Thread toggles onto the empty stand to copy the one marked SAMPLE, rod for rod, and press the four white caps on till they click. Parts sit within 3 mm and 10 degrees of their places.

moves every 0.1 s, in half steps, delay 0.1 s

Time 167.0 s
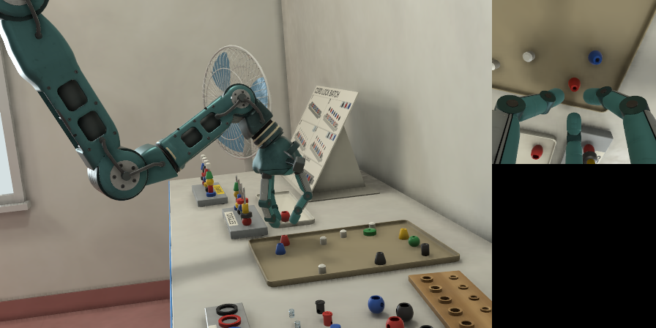C511 R515584532499600500401499512028t500478652i519511653m481511653e443548505

hold
R499500502
R500502500
R500516500
R500532500
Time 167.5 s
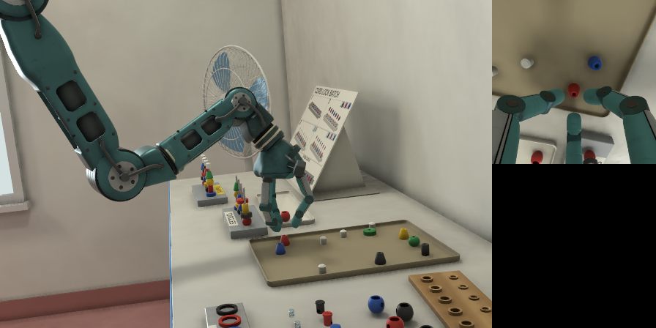C511 R515585532500600500401500513028t500478652i519511653m481511653e442548505

R500536500
R500530500
R500522500
R500514500
hold
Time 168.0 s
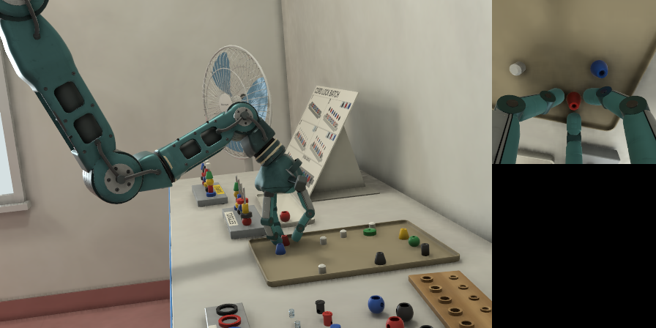C511 R515592532500600499401500513028t500478652i519511653m481511653e441549504

hold
hold
Rt500505500i495497500m504497500
hold
Rt500505500m504497500
Rt500505500i495497500m505497500
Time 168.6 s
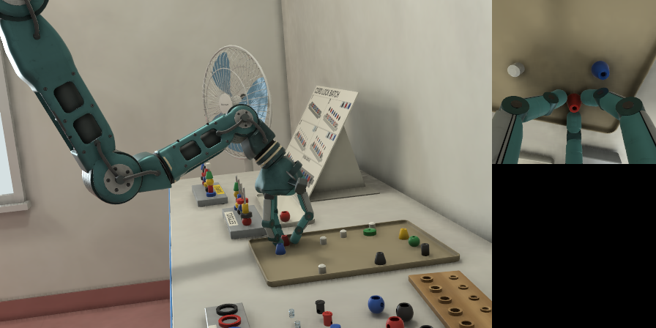C511 R515593532500600499401500513020t500482652i515509653m484509653e441549504

Rt500505500i495497500m505497500
Rt500505500i495497500m505497500
Rt500502499i496498498m503498498
R500502500t500505497i492496495m508496495
Rt500508495i488493492m512493492
Rt500509495
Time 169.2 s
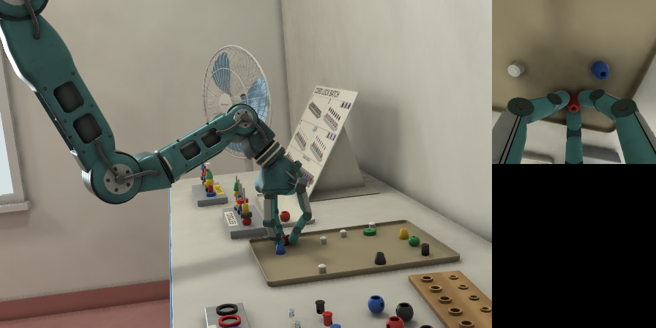C511 R515593532500600499401500513013t500485653i512507653m487508653e441549504

R500494500i490494494m511494494
R500482500
R498462504
R495440511500498500500
R489424526500494500500
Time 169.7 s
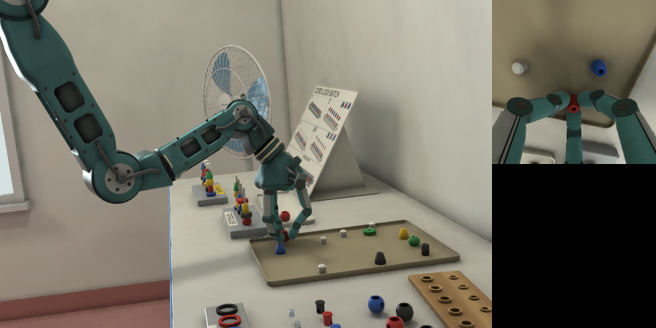C511 R515589532500600500401500513012t500486652i512507652m487507652e441549504

R481418547500490500500
R473420563500488500500
R469426572500486500500
R465440579499482502500
R460458590499480502500
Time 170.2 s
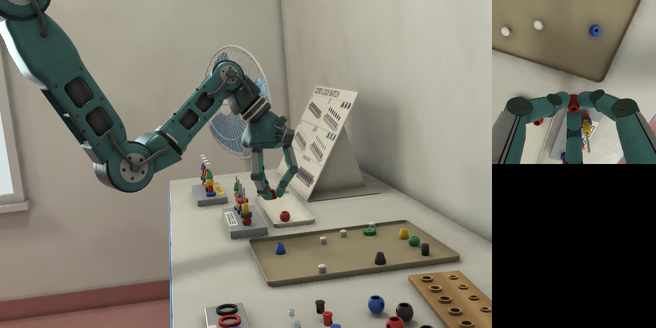C511 R509569544501600500400501504012t500486652i512507652m487507652e445546512

R457478595501478503500
R456492598502478501500
R456500597502480501500
R460502590500482500500
R467500575500484500500
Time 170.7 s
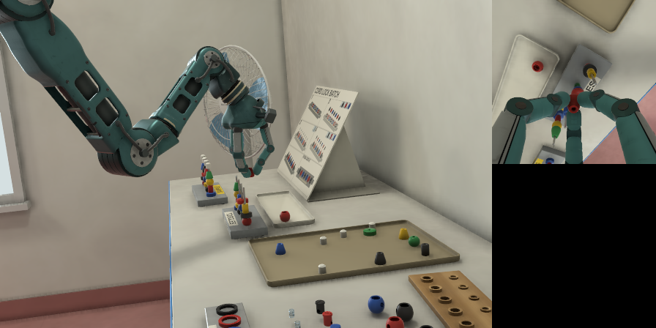C511 R499564568500600499401500486012t500486652i512507652m487507652e444542524

R474500556502488501500
R485500535
R495500515
R498500504
hold
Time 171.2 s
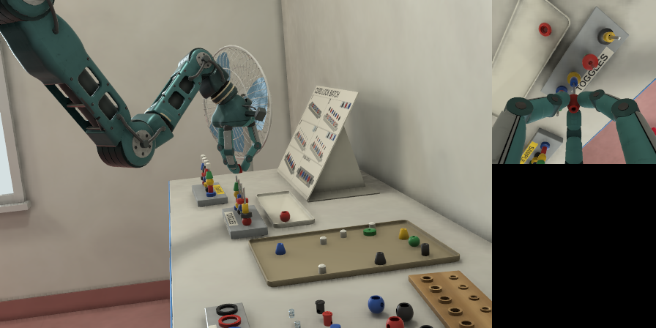C511 R493564581500600500403500478012t500486652i512507652m487507652e443539530

hold
R499510497498498499500
R499520497496498498500
R498524499
R500520500
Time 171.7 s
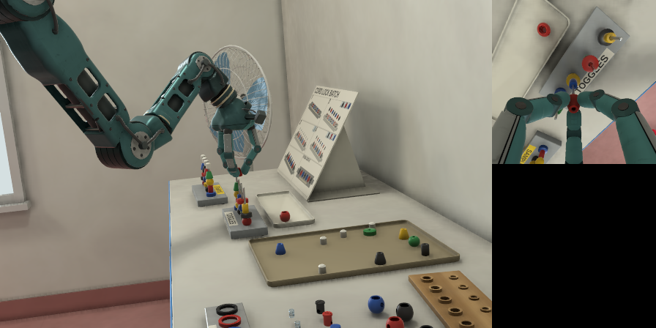C511 R493566580500600498403500477012t500486652i512507652m487507652e442540530

R500518500
R500520500
R500530500
R501538498
R501532498
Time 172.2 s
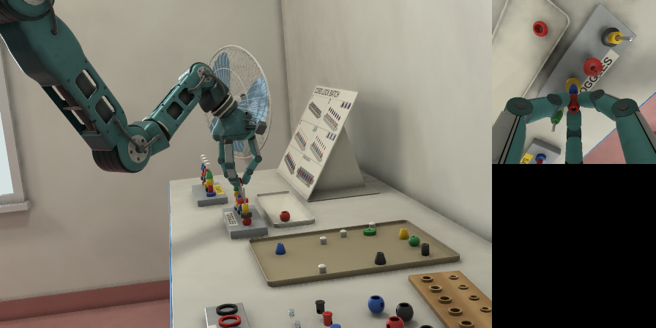C511 R493573581501600498403500477012t500486652i512507652m487507652e441541528

R500520500
hold
hold
hold
R500496500t500504498i495497497m505496497
R500488500t500501500i499500500m501500500
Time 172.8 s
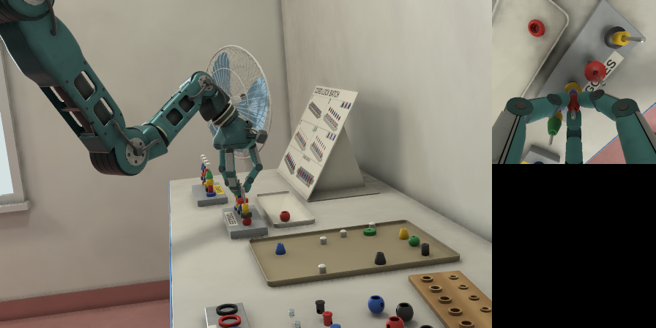C511 R493576580501600498403500477012t500486652i512507652m487507652e440542527

R500472500t500499500i501500500m499500500
R500456500t500498500i501501500m499501500
R500452500t500498499i502501499m498501499
R502458496500502500500t500497500i502501500m498501500
R513474482500506500500t500495500i506503500m495503500
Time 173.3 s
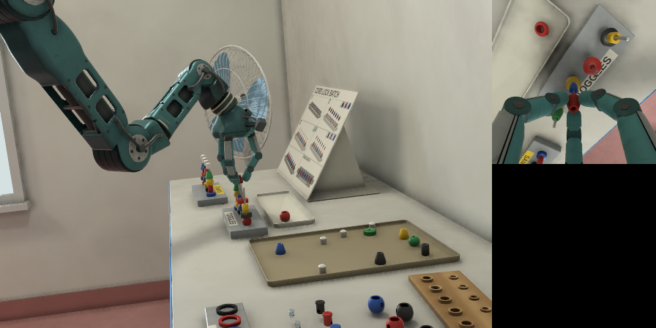C511 R493569581501600499403500477016t500483652i514508652m485508652e441540529

R527486464500510500500
R542494443500514500500
R554494427500520500500
R562496415500522500500
R564498411500524500500
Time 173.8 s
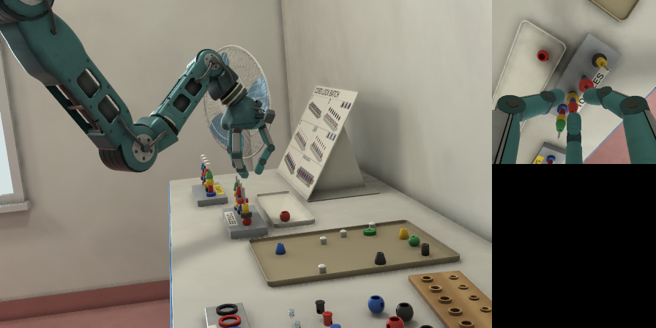C511 R501565570501600499401501487027t500478652i519511652m481511652e445541525

R563504413500524500500
R561510414500522500500
R560518416498522499500
R560522416498522499500
R562524415500522500500
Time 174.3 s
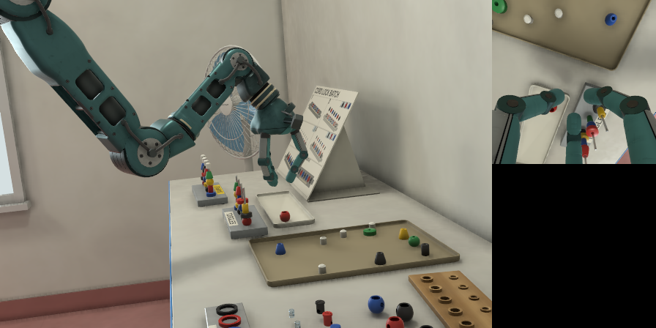C511 R517566548500600499400500507028t500478652i519511653m481511653e452541516

R563526413500522500500
R562526415501522498500
R562526417501520498500
R561524418501518498500
R561524418498518499500
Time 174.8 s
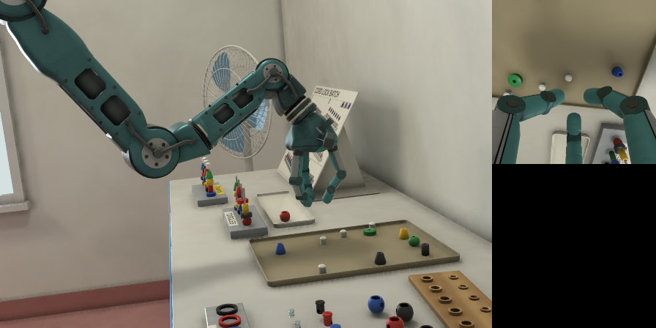C511 R532573526500600500404500526028t500478652i519511653m481511653e459540508

R561526414498518499500
R562526415499518497500
R559528418501516498500
R553528426500514500500
R542526443500512500500
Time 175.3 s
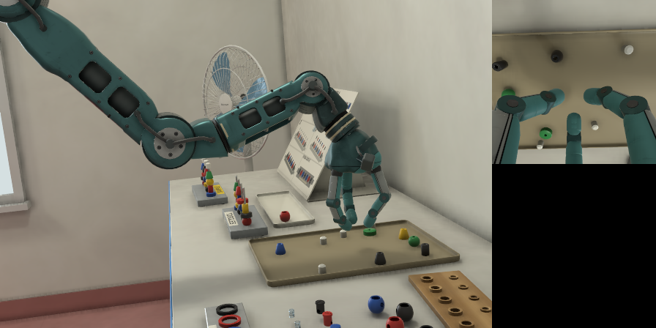C511 R548580504499600500409500541028t500478652i519511653m481511653e468534500

R529522461
R514514480499504497500
hold
hold
hold
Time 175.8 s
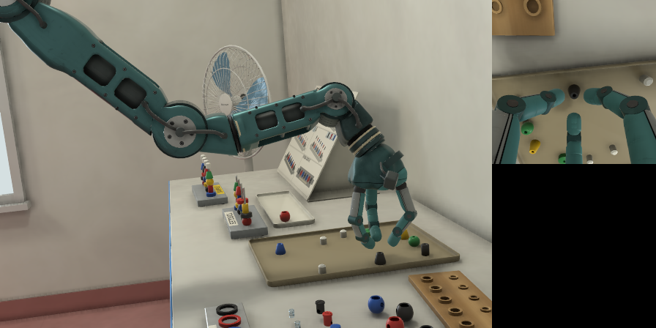C511 R555585495500600500412500547028t500478652i519511653m481511653e474530496

R501516503
R501532503
R499536502
R499530502
R500522500
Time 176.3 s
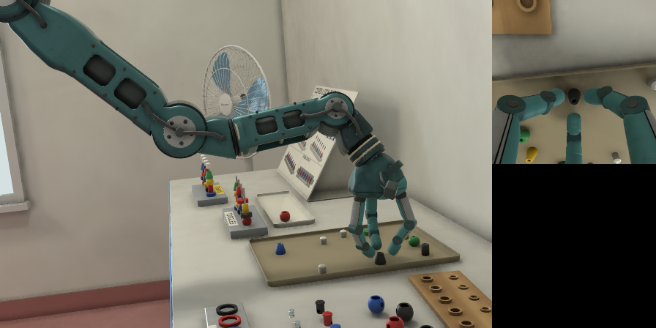C511 R555589496500600500411500546028t500478652i519511653m481511653e473530497

R500514500
hold
hold
hold
Rt500502500i497499500m503499500
Rt500504500i496497500m504497500
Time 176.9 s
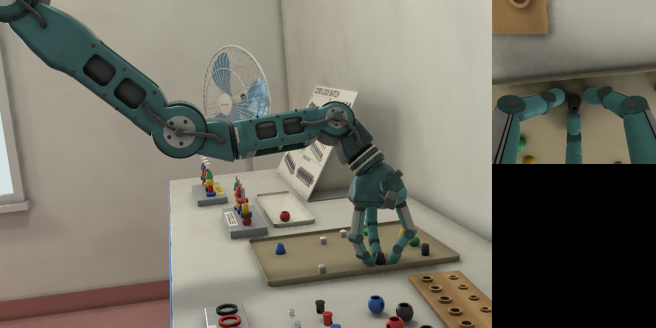C511 R554593496500600500411500546028t500478652i519511653m481511653e473530497

Rt500504500
Rt500504500i495497500m505497500
Rt500504500i495497500m505497500
Rt500504500i495497500m505497500
Rt500502500i499499499m501500499
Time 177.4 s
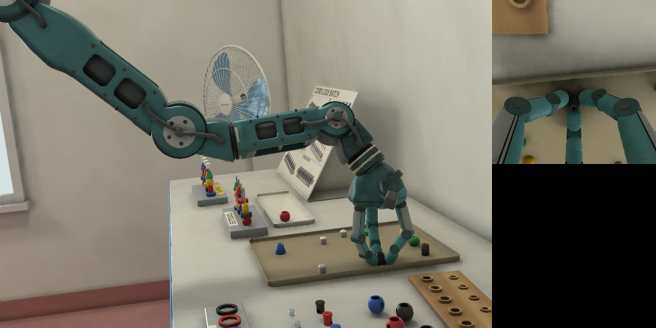C511 R554593496500600500411500546015t500484652i514508653m486508653e473530497

Rt500502498i495497497m505497497
Rt500506497i491495495m509495495
Rt500508496i488493494m512493494
R500498500
R500488500i490494494
